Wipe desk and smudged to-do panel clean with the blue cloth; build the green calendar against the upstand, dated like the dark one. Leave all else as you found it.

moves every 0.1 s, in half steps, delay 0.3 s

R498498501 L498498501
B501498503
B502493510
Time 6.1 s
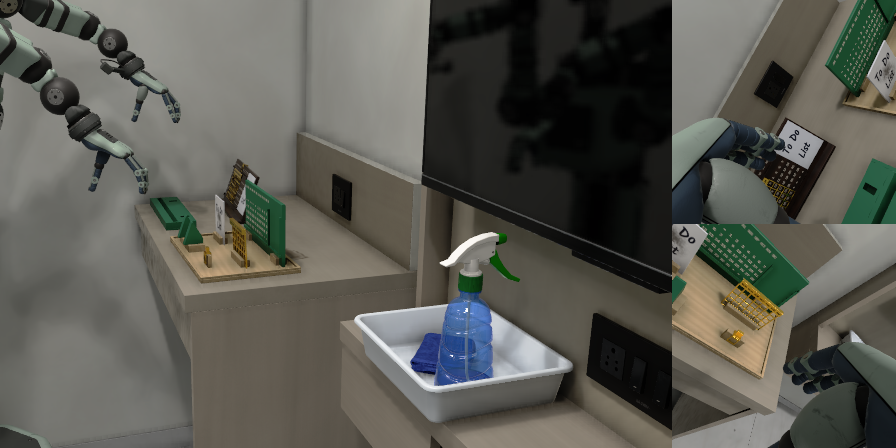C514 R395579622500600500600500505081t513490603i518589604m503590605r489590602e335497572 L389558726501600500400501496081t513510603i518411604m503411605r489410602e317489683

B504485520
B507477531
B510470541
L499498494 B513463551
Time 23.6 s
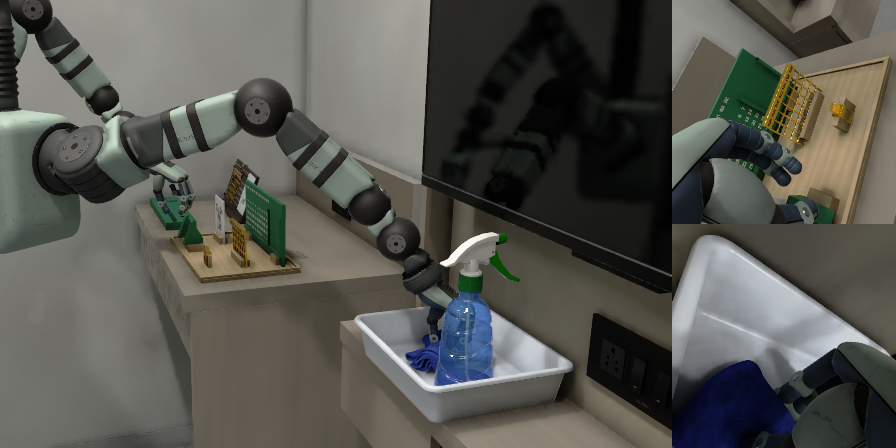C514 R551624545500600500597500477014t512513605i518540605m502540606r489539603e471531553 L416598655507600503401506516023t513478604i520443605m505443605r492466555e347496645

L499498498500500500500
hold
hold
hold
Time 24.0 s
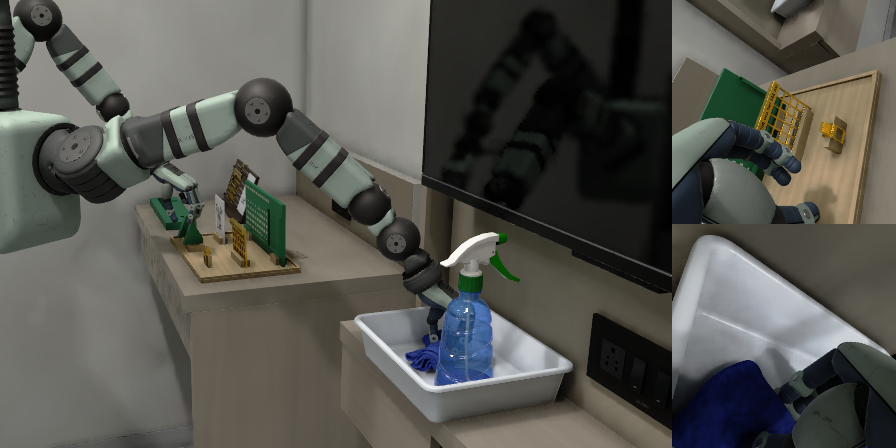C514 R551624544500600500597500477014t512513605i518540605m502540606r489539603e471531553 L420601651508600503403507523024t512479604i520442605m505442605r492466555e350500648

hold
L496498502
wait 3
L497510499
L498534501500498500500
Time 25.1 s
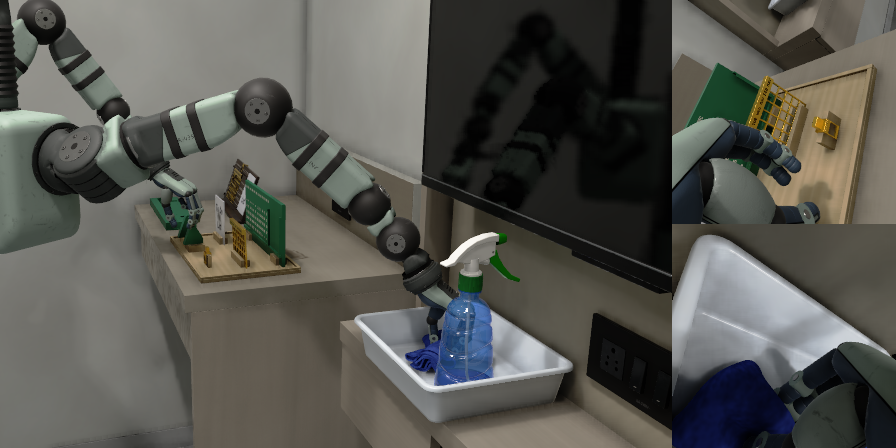C514 R551624544500600500597500477014t512513605i518540605m502540606r489539603e471531553 L419605651508600503403507522024t512479604i520442605m505442605r492466555e352501649

L497546499
L497544499
L497534499
L499520498
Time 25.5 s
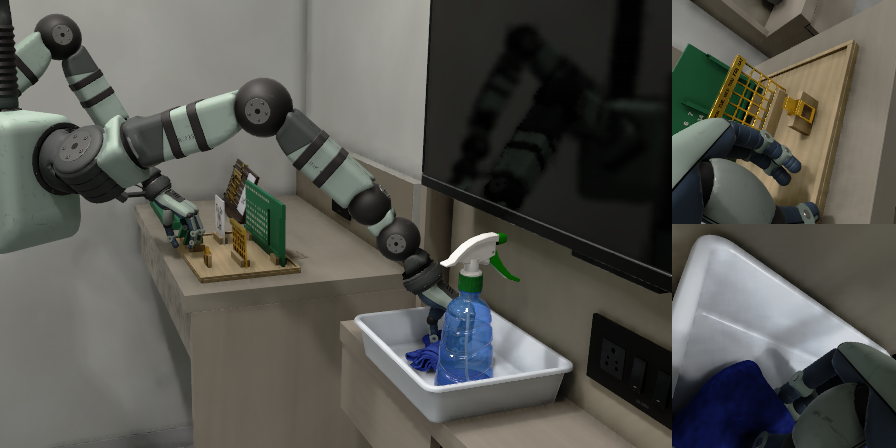C514 R551624544500600500597500477014t512513605i518540605m502540606r489539603e471531553 L420616652508600503403507522024t512479604i520442605m505442605r492466555e358509653

L496516500501498502500
L494510501
L486508497i501497502m500498501
L473506492i501496502m500498501
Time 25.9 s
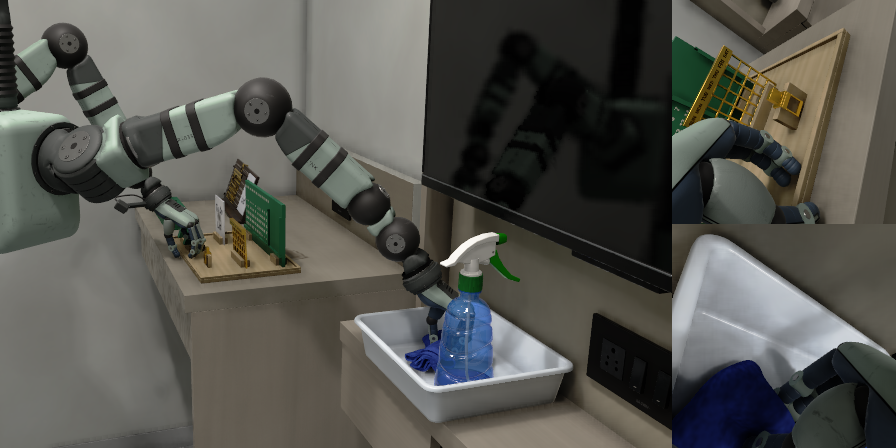C514 R551624544500600500597500477014t512514605i518540605m502540606r489539603e471531553 L420620651510599503403509522023t512479604i519444604m505443605r492466555e360513656

L463506486
L456508480
L455506476i501505500m500501500
L454506479i501508499
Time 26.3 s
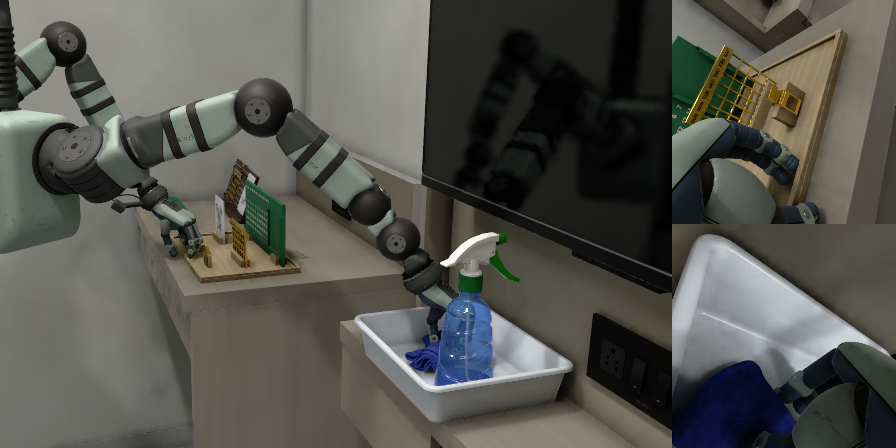C514 R551624544500600500597500477014t512513605i518540605m502540606r489539603e471531553 L418620651510599504402509520027t512479604i520437606m505442606r492466555e359513656

L456506480i500511499
L455506482i500512498
L455506482i500513498
L457506482i499513498
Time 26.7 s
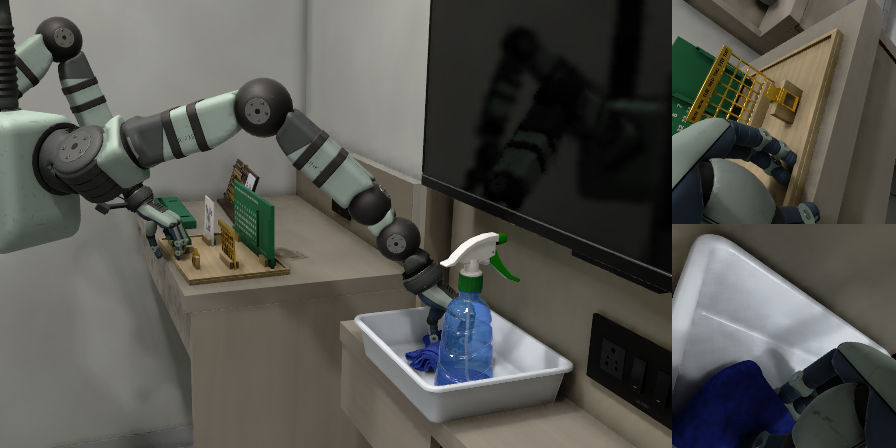C514 R551624544500600500597501477014t512513605i518540605m502540606r489539603e471531552 L411620648510599503402509520029t512479604i520434606m505442606r492466555e357510656

L465506485i499513498
Li499512498
L488506497
Li499510497
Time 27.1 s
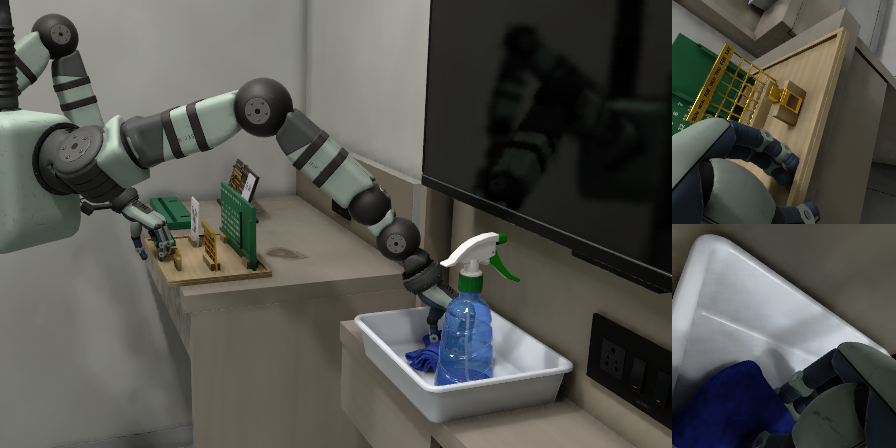C514 R551624544500600500597501477014t512513605i518540605m502540606r489539603e471531553 L404620645509599503402509520026t512479604i520439606m505442606r492466555e355509656

Li499510497
hold
Lm500499500
hold
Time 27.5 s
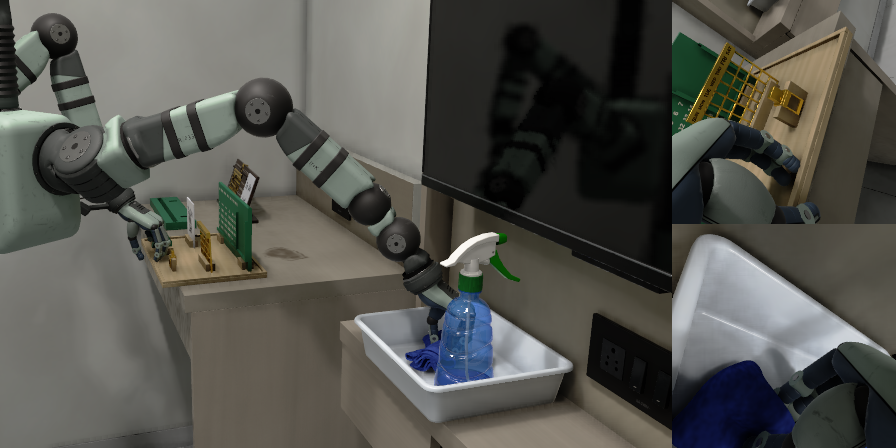C514 R551624544500600500597501477014t512513605i518540605m502540606r489539603e471531553 L403620644509600503402508520025t512479604i520442605m505442606r492466555e355509657

hold
Li500508499m500499500
Li500507499
hold
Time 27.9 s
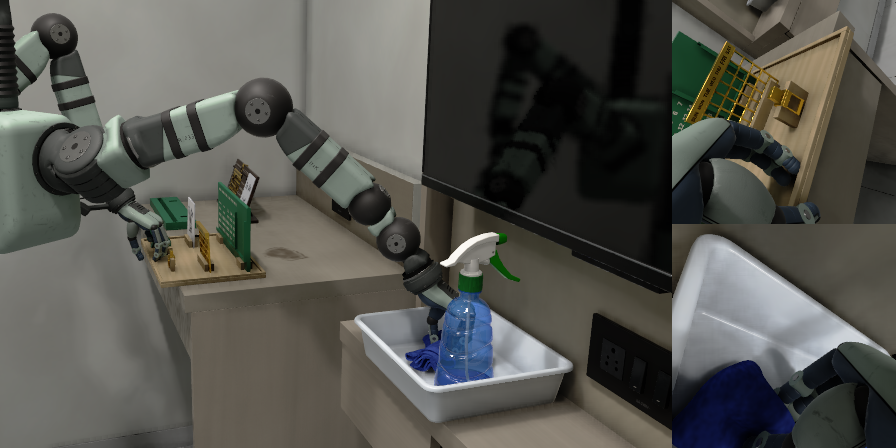C514 R551624544500600500597501477014t512513605i518540605m502540606r489539603e471531553 L403620644509600503402508520024t512479604i520443605m505442605r492466555e355509657

R495498498
R489476500 Li499506499
R485452500
R481432502 Li499505499
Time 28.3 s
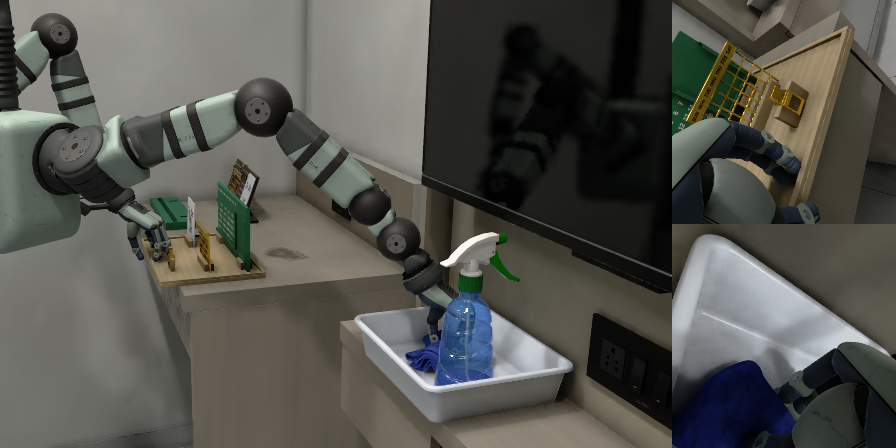C514 R551624544500600500597500477014t512514605i518540605m502540606r489539603e471531553 L403620644509600503402508520024t512479604i520444605m505442605r492466555e355509657

R477424503500498500500
R473424512500490500500 Li499504499
R465432524503478501500
R451452543503460503500e467452504 Li500504499
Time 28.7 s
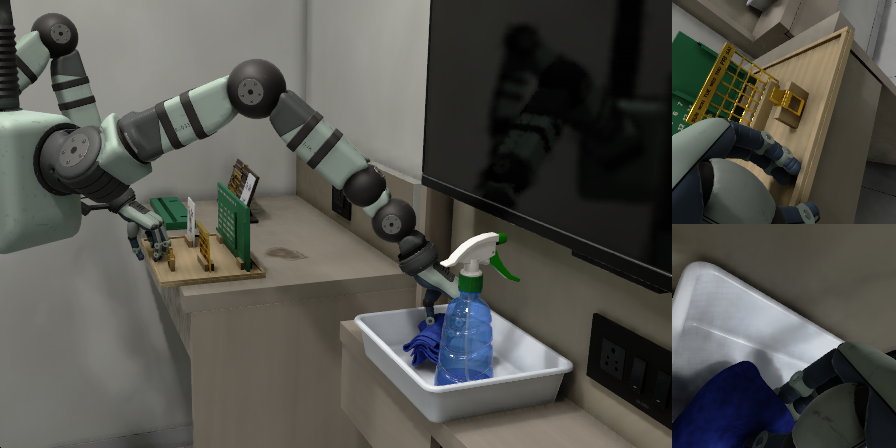C514 R548615544500600500597500477014t512514605i518540605m502540606r489539603e468524553 L403620644509600503402508521024t512479604i520444605m505442605r492466555e355509657

R441472559506444504500e474464520
R436484567507438506500e482474523 Li500504499
R435486572508436508500t501529492e487482515 Li500504499
R435486572507434506500e491488515 Li500503499
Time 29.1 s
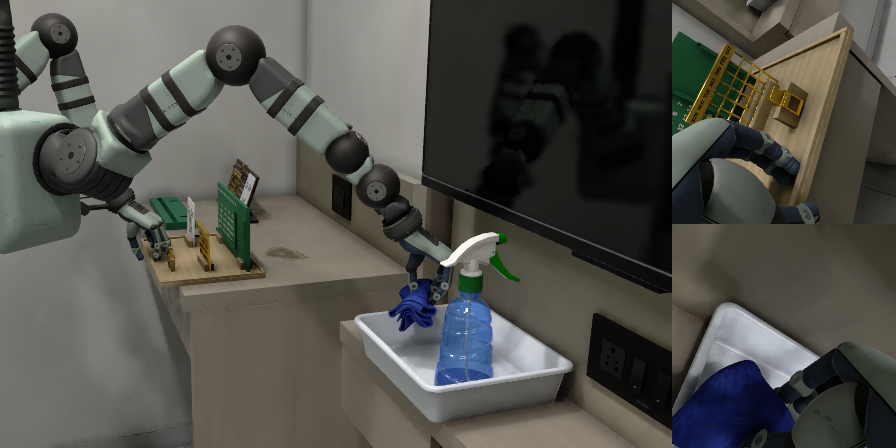C514 R540603551498600501600502498014t513514605i518541605m502540606r489539602e461512553 L403620644509600503402508521024t512479604i519443605m505442605r492466555e355509657

R436488569507434506500e495494513 Li500503500
R435488570507434506500
R437486571507434506500
R435486572508434508500 Li500503500
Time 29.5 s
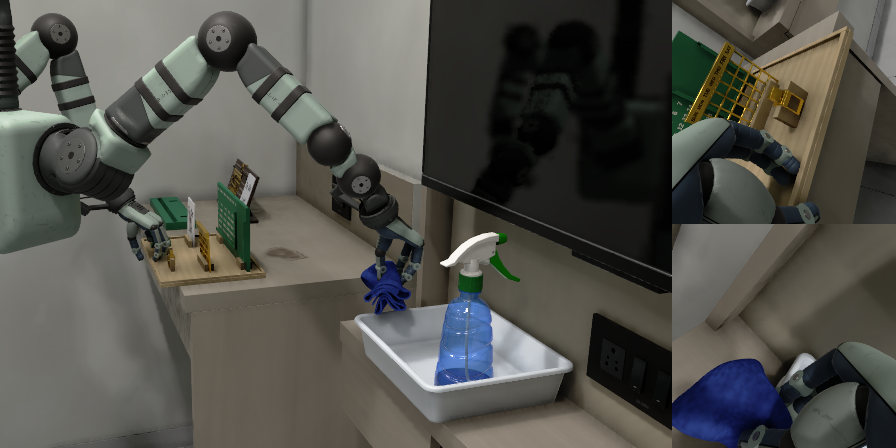C514 R527600566493600503590505544013t517515605i518541605m502540606r490538602e457507557 L403620644509600503402508521024t512479604i520443605m505442605r492466555e355509657

R436488569506436508500
R436488569505436507500
R437486571507434506500 Li500502500
R435486572507434506500
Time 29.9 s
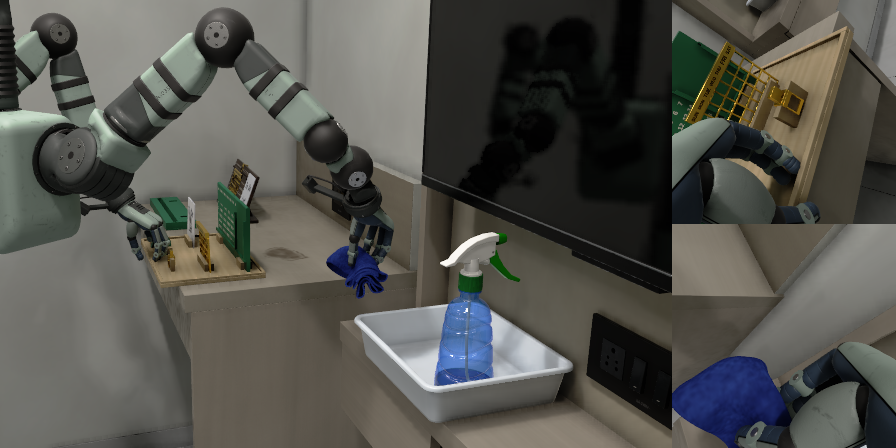C514 R514598581487599502560506580012t520516605i518541605m502538606r490538602e456505559 L402620644509600503402508521024t512479604i520443605m505442605r492466555e355509657

R435486570507434506500
R436486569507436506500
R438490573505440507500
R439504586504452505500 Li500501500
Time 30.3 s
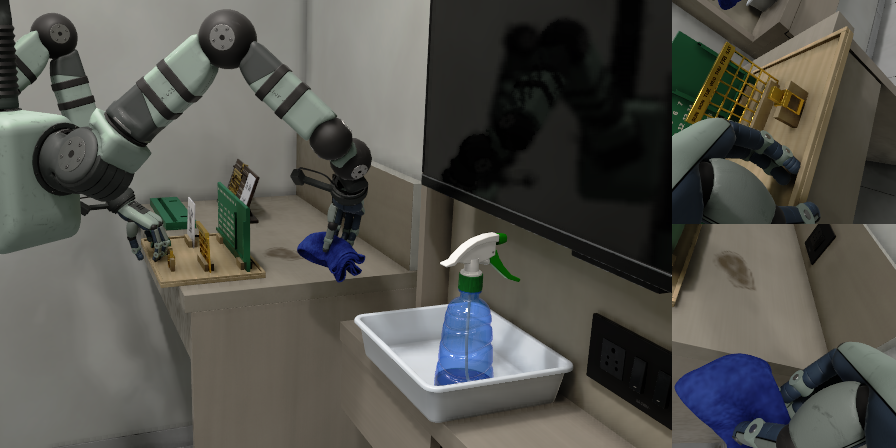C514 R501596595483599498516505599010t523517605i518541605m502537605r490538602e456506563 L402620644509600503402508521024t512479604i520443605m505442605r492466555e355509657

R443520595503468503500
R448532601501484502500t491526493e503520557
R455540601
R457542602
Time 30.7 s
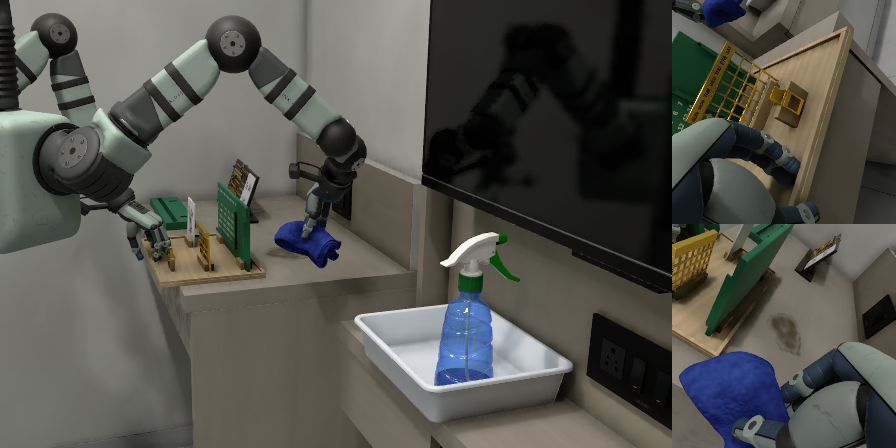C514 R488597612481598494478502597009t525517605i517541605m503536604r490538602e457508570 L402620644509600503402508521024t512479604i520443605m505442605r492466555e355509657

R459542601 Li500501500
R459542596
R464542583
R477540556
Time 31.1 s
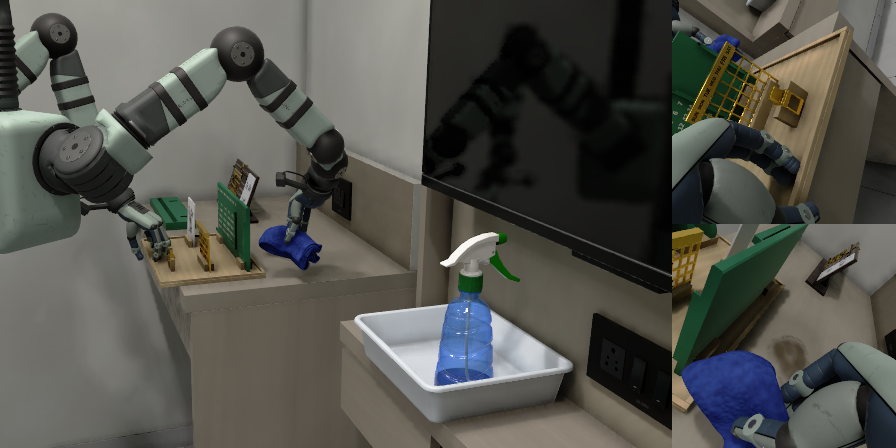C514 R479605634480598493474501596008t525518605i517541605m503536604r490538602e457512583 L402620644509600503402508521025t512479604i520443605m505442605r492466555e355509656

R488536527
R494522507 Li500501500
R496506502499500498500
R497498499
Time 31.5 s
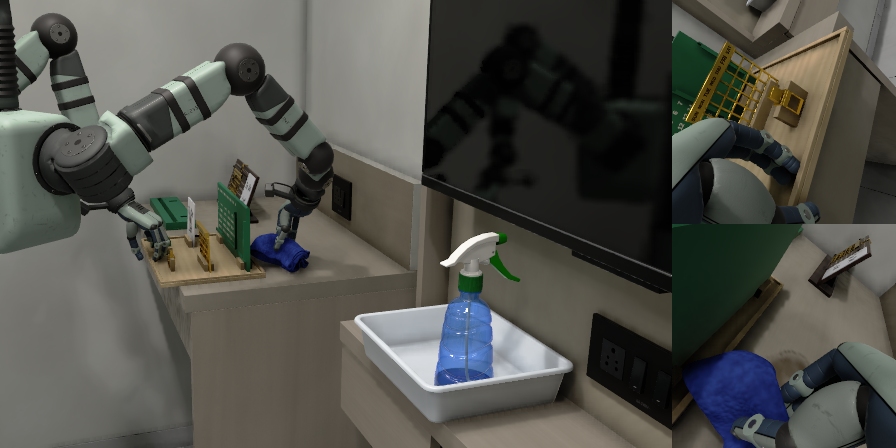C514 R473614649480598493474501596008t525518605i517541605m503536604r490538602e457519594 L402620644509600503402508521025t512479604i520442605m505442605r492466555e355509656

hold
hold
hold
R497500499
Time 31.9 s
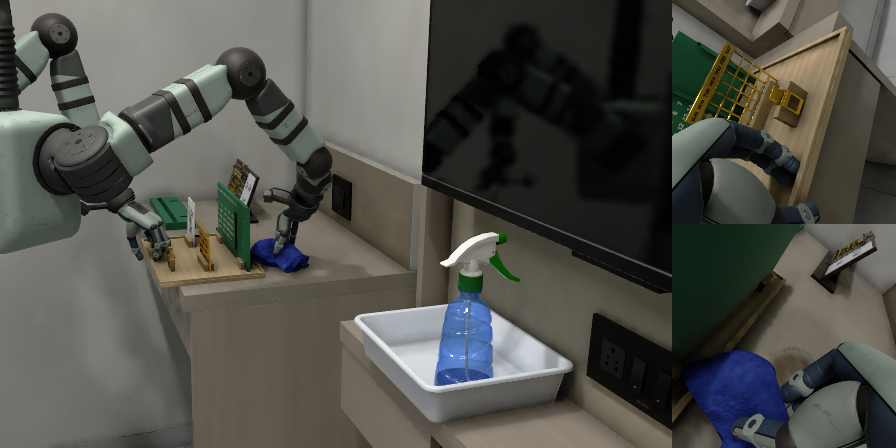C514 R472616649480598493474502597008t525518605i517541605m503536604r490538602e457521596 L402620644509600503402508521025t512479604i520442605m505442605r492466555e355509656

R496502506
R492504526
R486504548 Li501500501
R482504563
R481504567
R480502570
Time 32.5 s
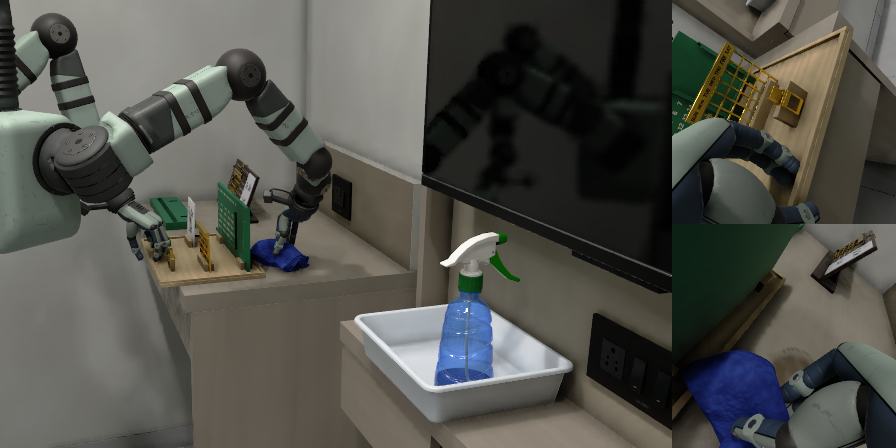C514 R472617652480598493474501597008t525518605i517541605m503536604r490538602e457522597 L402620644509600503402508521025t512479604i520442605m505442605r492466555e355509656

R481502567
R481502567
R483502562
hold
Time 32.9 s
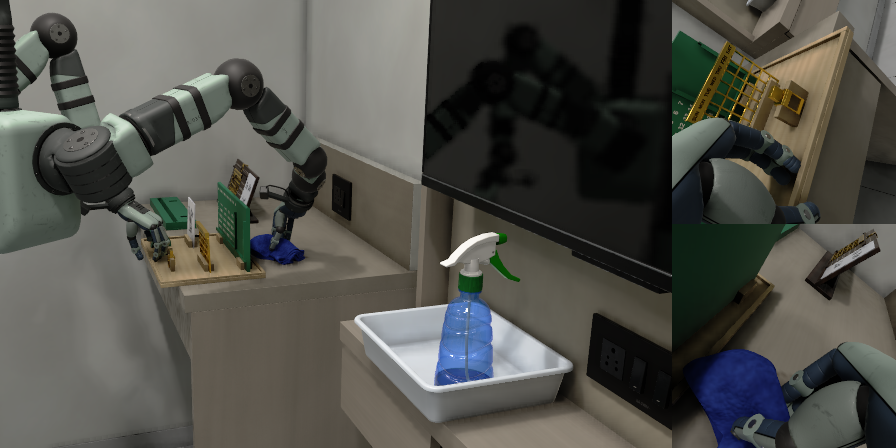C514 R468618665480598493474501597008t525518605i517541605m503536604r490538602e455527604 L402620644509600503402508521025t512479604i520442606m505442605r492466555e355508656

R500500500 Li499500500
R511502465
R518504442
R521504429
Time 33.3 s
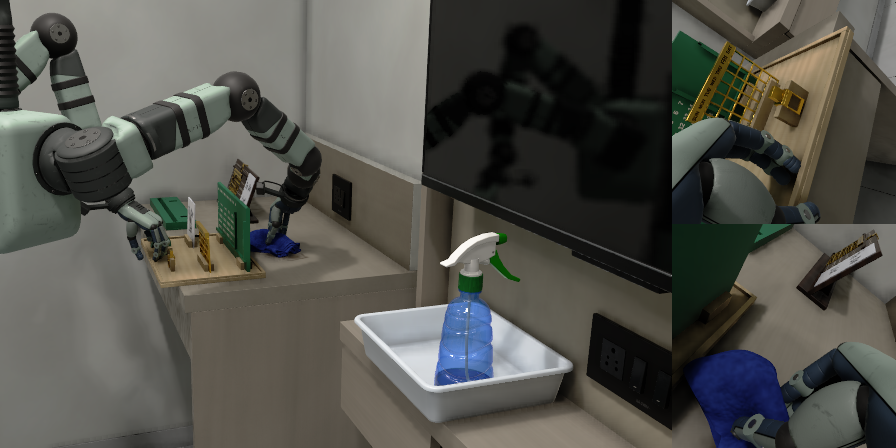C514 R465619677480598493474502596008t525518605i517541605m503536604r490538602e453533609 L402620644509600503402508521025t512479604i520442606m505442605r492466555e355508656

R521504429
R520502432 Li501500500
R518502437
R515502460
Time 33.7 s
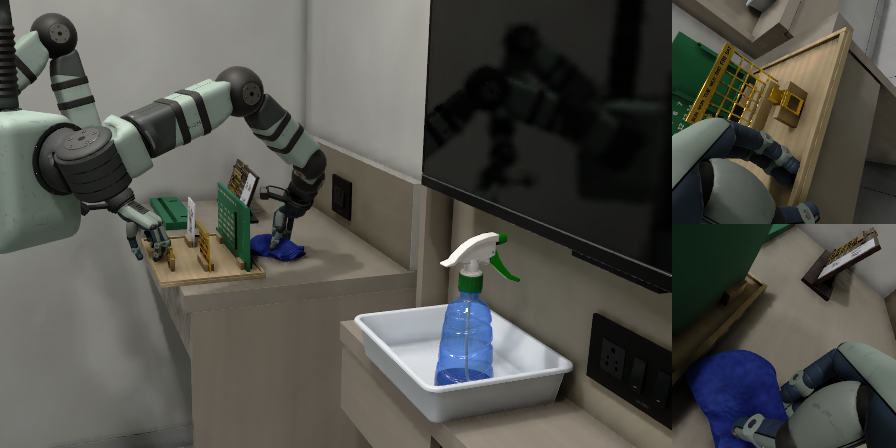C514 R469619667480598494474501597008t525518605i517541605m503536604r490538602e455529604 L402620644509600503402508521025t512479604i519442605m505442605r492466555e355509656

R509502492
R501502528
R494502557
R490502572
